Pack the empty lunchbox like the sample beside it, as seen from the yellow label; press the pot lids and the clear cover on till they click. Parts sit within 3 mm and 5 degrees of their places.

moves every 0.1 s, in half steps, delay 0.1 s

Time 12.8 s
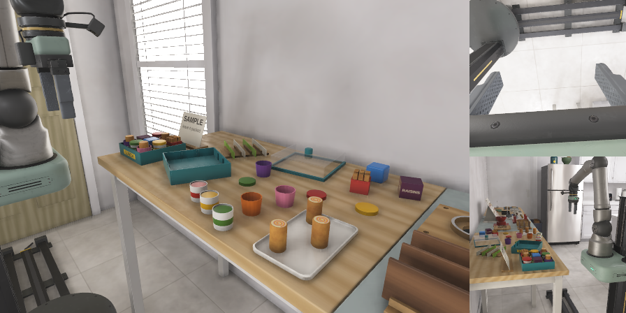C518 R418522382500600500567500426110e355436441

hold
B500497500
B500490500
B500481500
B500471500
B500462500
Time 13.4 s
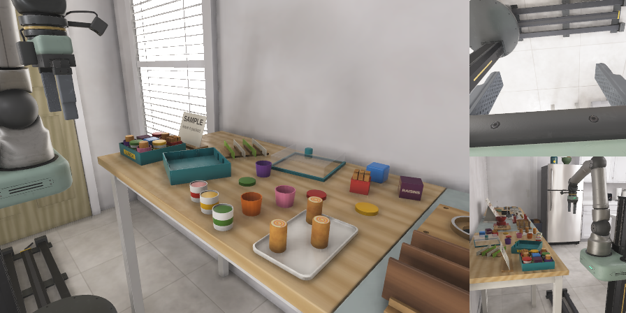C518 R421522378500600500567500426110e358436438

B500454499
B500447499
B500442500
B500438500
B500435500
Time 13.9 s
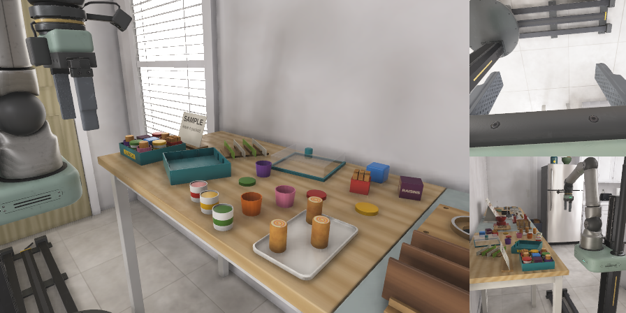C518 R441522356500600500567500426110e376436419

B500434499
B500434499
B500435500
B500438500
B500443500
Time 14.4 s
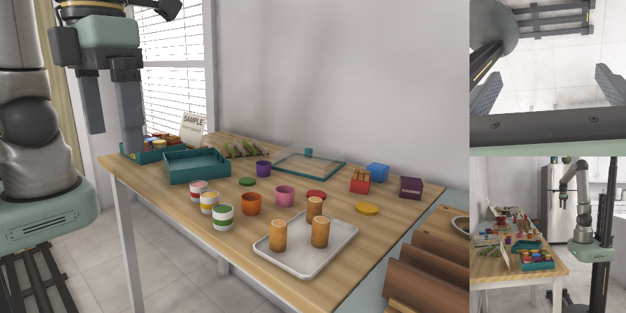C518 R465522329500600500567500426110e401436391

B500448500
B500454499
B501461499
B501470500
B499480500
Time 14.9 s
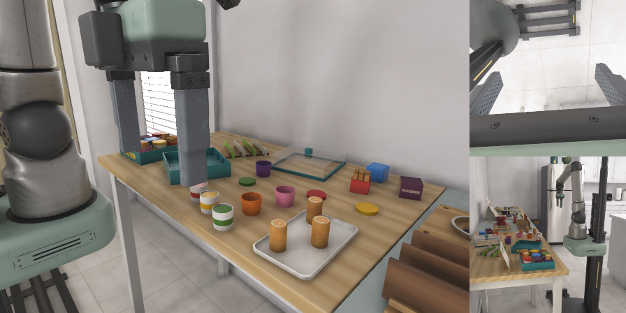C518 R483522309500600500567500426110e420436371

B499489500
hold
hold
hold
hold
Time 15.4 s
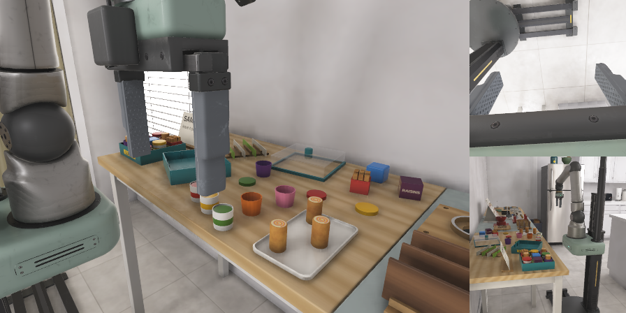C518 R485522306500600500567500426110e423436366

hold
R501502518500498500460
R503504542500496500460
R503506572500494500460
R504510594500490500460
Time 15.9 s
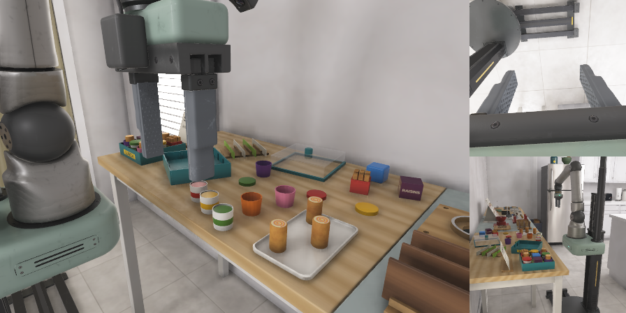C518 R486523313500600500568500427066e422436368

R505512610500488500463
R506512618500486500500
R506512618500484500500
R506512618502484500500
R506512618502484500500
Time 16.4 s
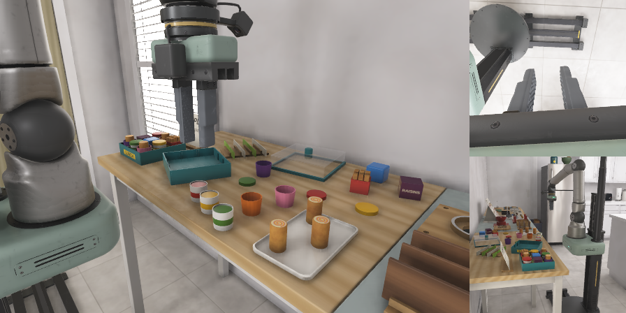C518 R487526344500600500577500437028e411434377

R506514620500482500500
R508514620500482500500
R508514618502482500500
R506514618502480500500
R506514618502480500500
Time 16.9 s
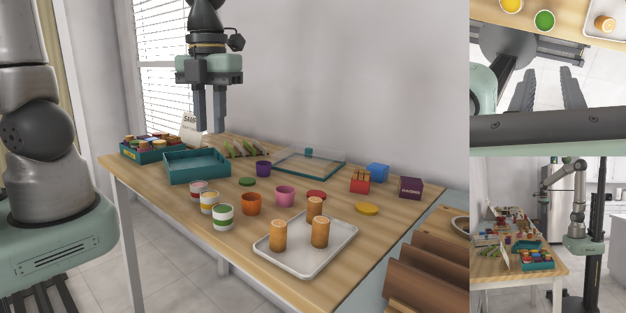C518 R489530378500600500587500451028e406434381

R506516618502480500500
R508516618500480500500
R508516620500480500500
R506516620502478500500
R506518618502478500500
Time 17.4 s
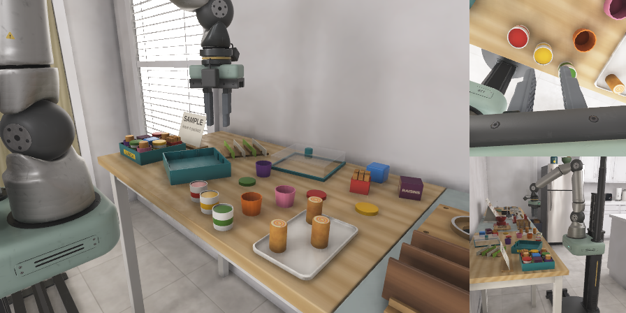C518 R491534411500600499595500469028e414434382

R508518618502480500500
R508518620502480500500
R506518618500480500500e580520521
R506520618500480500500
R508522616502480500500
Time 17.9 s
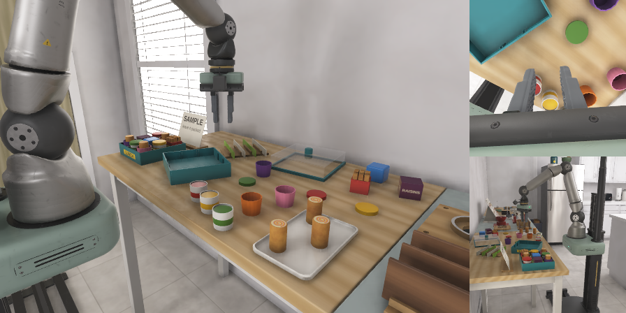C518 R492540444500600499599500489028e433438387

R506522618502480500500
R506524618502482500500
R508526616502482500500
R506526616500482500500
R506530616500484498500
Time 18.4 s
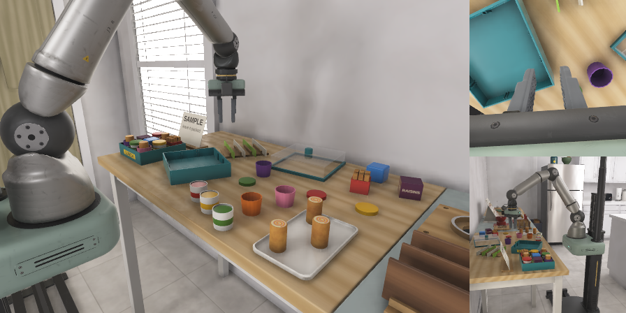C518 R494546477499600500600501507028e454449402

R508534614502484498500
R507536610502486500500
R507542606502488500500
R504546588500490500500
R504546566500492500500
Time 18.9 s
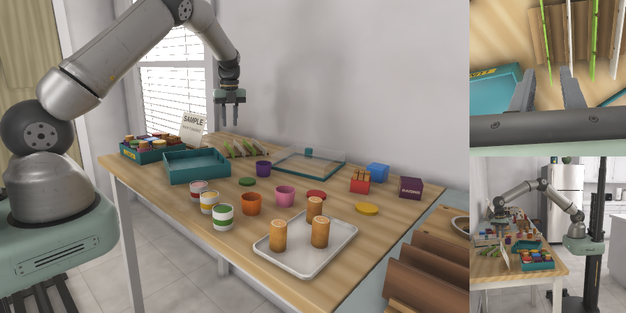C518 R495557508499600500598501521028e464468426

R505538540502494498500
R501528518502496498500
R500512504
hold
hold
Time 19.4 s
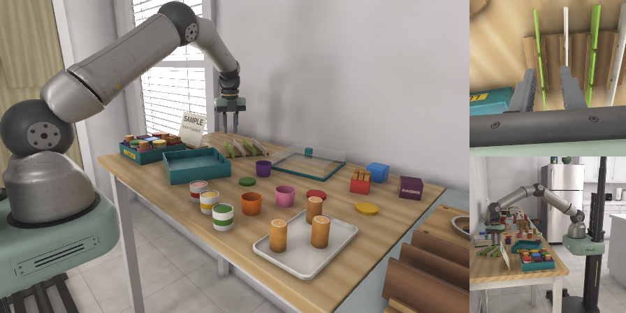C518 R495564516500600500597500525028e466478435

R500500500
R500502498
R497510490
R495520480
R492536474500502500500
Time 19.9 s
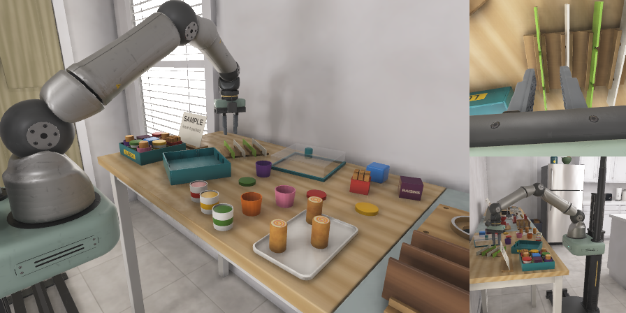C518 R495566514500600500597500525028e466477434

R492546474
R495542484500502502500
R498534496
R500526500
R500518500
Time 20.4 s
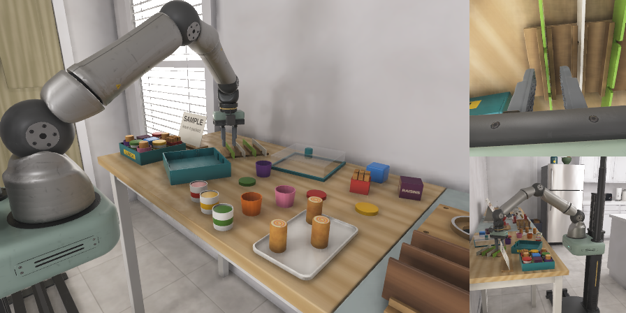C518 R494577510499600500597501523028e467478433

R500510500
hold
hold
hold
R500500500500500500472
hold
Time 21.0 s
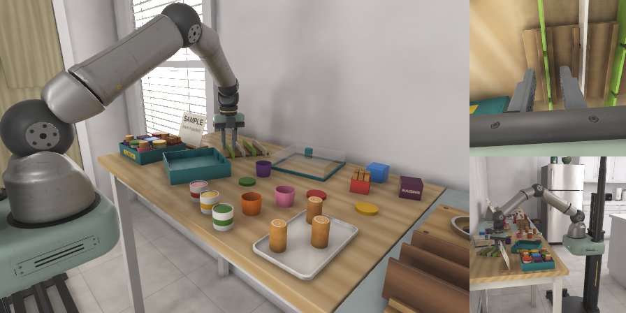C518 R494578510499600500597501523028e468479433

hold
hold
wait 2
R500484500
R502466498
R507444491
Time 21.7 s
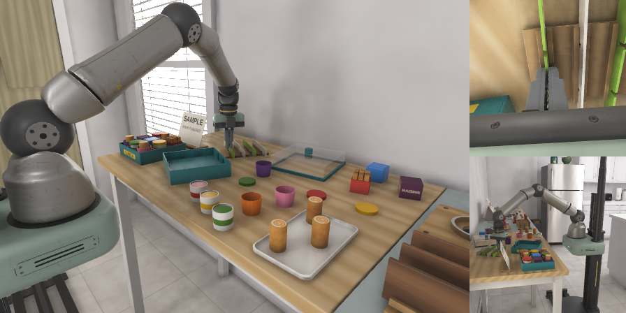C518 R494577510499600500597501523001e468478433

R517430481e498470470
R537434459e507468455
R560450436e512470447
R567466427e516476447
R565478429e517484451
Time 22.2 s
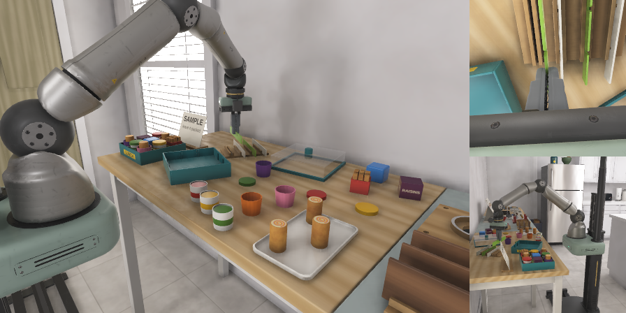C518 R502561501500600500597500523001e468470423

R556490438e515492459
R545498449e514496469
R532504468e511500481
R519506481
R507506491
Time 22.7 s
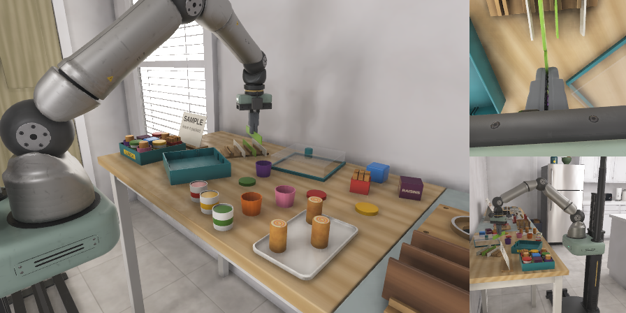C518 R516558486499600500597501523001e472468413

hold
hold
hold
hold
R482500497500510498500
R459498491500524498500
